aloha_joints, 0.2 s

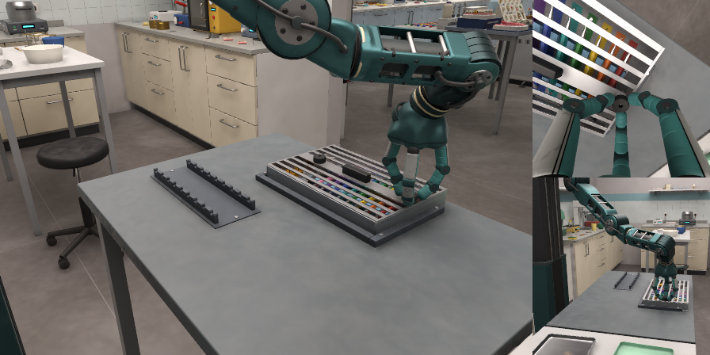R joints 29 48 36 35 -102 63, 547 -192 56, 0 0 -100, -2 -100 0, 24, tips 0 -20 153, 18 10 152, -18 10 153. Torso joints 819. Base. Camera -57 -603 402, 53 74 -42, 81 -59 -2
[0.514, 0.837, 0.624, 0.616, -1.788, 1.107, 0.16, 0.000, -0.020, 0.153, 0.018, 0.010, 0.152, -0.018, 0.010, 0.153, 0.819, 0.000, 0.000, 0.000]

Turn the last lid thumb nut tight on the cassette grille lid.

[0.512, 0.855, 0.587, 0.602, -1.797, 1.060, 0.05, 0.000, -0.015, 0.150, 0.013, 0.007, 0.149, -0.011, 0.006, 0.149, 0.819, 0.000, 0.000, 0.000]
